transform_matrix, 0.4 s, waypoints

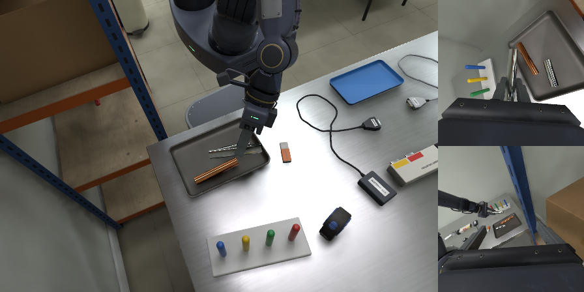R 320 102 347, 25 88 -40, 88 -38 -28, 110. L 266 538 137, 52 20 -83, -53 -69 -50, 21. Camera 433 845 716, -18 -50 -85, -87 48 -9
right matrix: 0.402 0.881 0.250 0.320 0.279 -0.378 0.883 0.102 0.872 -0.285 -0.398 0.347; gripper: 0.110
left matrix: 0.675 -0.527 0.517 0.266 -0.694 -0.691 0.203 0.538 0.250 -0.496 -0.832 0.137; gripper: 0.021

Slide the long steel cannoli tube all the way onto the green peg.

right matrix: 0.401 0.881 0.250 0.320 0.279 -0.378 0.883 0.102 0.872 -0.285 -0.397 0.347
left matrix: 0.524 -0.707 0.475 0.270 -0.842 -0.347 0.413 0.611 -0.127 -0.616 -0.777 0.175; gripper: 0.000
